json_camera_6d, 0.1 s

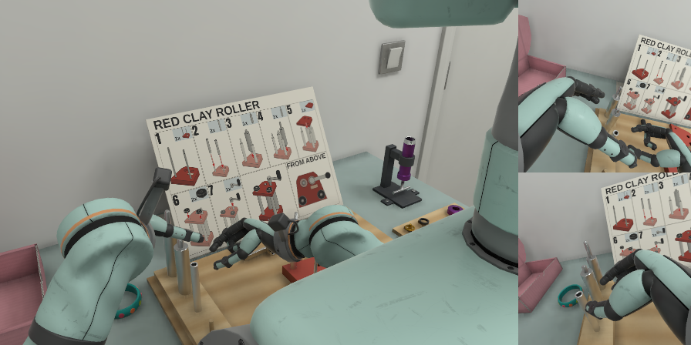R -67 134 744, -84 54 7, -23 -47 85, 18, tips 12 18 104, 12 61 105, 5 36 62. L -124 82 641, 57 20 80, 80 11 -59, 81, tips 13 10 103, 18 -89 104, 3 -89 105. Base. Camera 614, 0 -88 -48
{"right": {"position": [-0.067, 0.134, 0.744], "rotation": [-0.497, -0.698, -0.516, -0.234, -0.466, 0.854], "gripper": 0.018, "thumb": [0.012, 0.018, 0.104], "index": [0.012, 0.061, 0.105], "middle": [0.005, 0.036, 0.062]}, "left": {"position": [-0.124, 0.082, 0.641], "rotation": [0.204, -0.974, 0.096, 0.799, 0.109, -0.591], "gripper": 0.081, "thumb": [0.013, 0.010, 0.103], "index": [0.018, -0.089, 0.104], "middle": [0.003, -0.089, 0.105]}, "base": [0.000, 0.000, 0.000]}

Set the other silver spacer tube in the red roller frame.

{"right": {"position": [-0.074, 0.138, 0.745], "rotation": [-0.497, -0.697, -0.516, -0.234, -0.466, 0.854], "gripper": 0.018, "thumb": [0.012, 0.018, 0.104], "index": [0.012, 0.061, 0.105], "middle": [0.005, 0.036, 0.062]}, "left": {"position": [-0.124, 0.082, 0.641], "rotation": [0.205, -0.974, 0.096, 0.799, 0.110, -0.591], "gripper": 0.081, "thumb": [0.013, 0.010, 0.103], "index": [0.018, -0.089, 0.104], "middle": [0.003, -0.089, 0.105]}, "base": [0.000, 0.000, 0.000]}
